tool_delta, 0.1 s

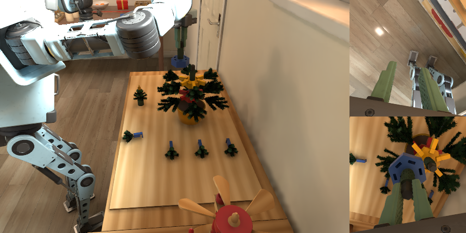R 24 319 876, 0 100 0, 83 0 56, 15. L -462 456 1282, 0 100 -1, 64 0 -77, 34. Base. Camera 700, 0 61 79, 100 0 0

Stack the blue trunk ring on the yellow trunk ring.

R499507501500500500485 L500500500 B500500500
